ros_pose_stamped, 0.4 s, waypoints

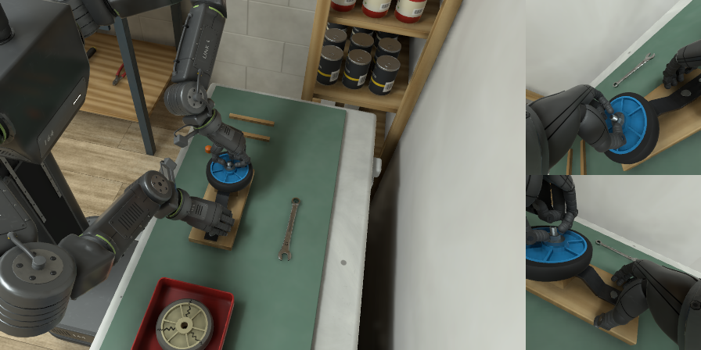R 455 -52 47, 1 37 -93, 100 -1 0, 65, tips 13 1 105, 18 78 105, 4 78 105, -11 78 102, -23 80 90. L 467 62 98, -1 -1 -100, -100 -5 1, 11, tips 15 -23 91, 15 -56 91, 5 -37 62, -8 -34 56, -18 -33 50. Base. Camera 636 -547 886, -9 60 -79, 98 21 5
right_pose: {position: {x: 0.4546, y: -0.0524, z: 0.0471}, orientation: {x: -0.698, y: -0.691, z: -0.134, w: 0.129}}
right_gripper: {position: 0.0646}
right_thumb: {thumb_x: 0.0127, thumb_y: 0.0007, thumb_z: 0.1045}
right_index: {index_x: 0.0177, index_y: 0.0777, index_z: 0.1054}
right_middle: {middle_x: 0.0036, middle_y: 0.0781, middle_z: 0.1053}
right_ring: {ring_x: -0.0105, ring_y: 0.0785, ring_z: 0.1020}
right_little: {little_x: -0.0232, little_y: 0.0798, little_z: 0.0899}
left_pose: {position: {x: 0.4666, y: 0.0616, z: 0.0978}, orientation: {x: 0.723, y: -0.690, z: -0.001, w: 0.007}}
left_gripper: {position: 0.0108}
left_thumb: {thumb_x: 0.0148, thumb_y: -0.0232, thumb_z: 0.0906}
left_index: {index_x: 0.0146, index_y: -0.0563, index_z: 0.0914}
left_middle: {middle_x: 0.0048, middle_y: -0.0368, middle_z: 0.0620}
left_ring: {ring_x: -0.0080, ring_y: -0.0338, ring_z: 0.0557}
left_little: {little_x: -0.0178, little_y: -0.0330, little_z: 0.0497}
base: {forward: 0.0000, left: 0.0000, turn_left: 0.000}

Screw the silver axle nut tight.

right_pose: {position: {x: 0.4534, y: -0.0531, z: 0.0413}, orientation: {x: -0.700, y: -0.688, z: -0.129, w: 0.140}}
right_gripper: {position: 0.0658}
right_thumb: {thumb_x: 0.0128, thumb_y: 0.0002, thumb_z: 0.1041}
right_index: {index_x: 0.0178, index_y: 0.0784, index_z: 0.1053}
right_middle: {middle_x: 0.0037, middle_y: 0.0785, middle_z: 0.1053}
right_ring: {ring_x: -0.0138, ring_y: 0.0776, ring_z: 0.1030}
right_little: {little_x: -0.0232, little_y: 0.0798, little_z: 0.0900}
left_pose: {position: {x: 0.4648, y: 0.0606, z: 0.0974}, orientation: {x: 0.901, y: -0.433, z: -0.004, w: 0.000}}
left_thumb: {thumb_x: 0.0149, thumb_y: -0.0233, thumb_z: 0.0896}
left_index: {index_x: 0.0141, index_y: -0.0570, index_z: 0.0911}
left_middle: {middle_x: 0.0052, middle_y: -0.0367, middle_z: 0.0617}
left_ring: {ring_x: -0.0080, ring_y: -0.0338, ring_z: 0.0558}
left_little: {little_x: -0.0177, little_y: -0.0330, little_z: 0.0497}
base: {forward: 0.0000, left: -0.0001, turn_left: 0.000}
